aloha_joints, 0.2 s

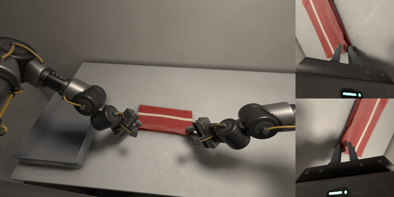R joints 87 38 -125 128 -25 -41 -160, 446 -139 39, 39 41 -82, 59 57 57, 22. L joints 88 31 -125 127 -27 -43 -152, 445 105 39, 39 -41 -82, -60 57 -57, 22. Torso joints 731. Base. Head 8 50. Camera 127 11 622, 64 9 -77, 14 -99 0
[1.537, 0.546, -2.186, 2.224, -0.474, -0.749, -2.658, 0.20, 1.527, 0.669, -2.187, 2.241, -0.432, -0.711, -2.784, 0.20, 0.731, 0.000, 0.000, 0.000, 0.141, 0.871]

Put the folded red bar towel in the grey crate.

[1.532, 0.580, -2.188, 2.257, -0.464, -0.763, -2.670, 0.20, 1.526, 0.703, -2.192, 2.270, -0.426, -0.716, -2.791, 0.20, 0.731, 0.000, 0.000, 0.000, 0.142, 0.871]
